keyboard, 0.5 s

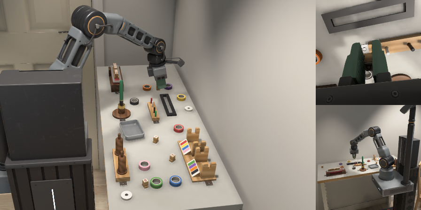R 52 770 1441, 20 98 3, 15 0 -99, 14. Base. Camera 1729, 2 52 85, 100 -5 0

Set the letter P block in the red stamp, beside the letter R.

> a57 r1 w38 e27 x14
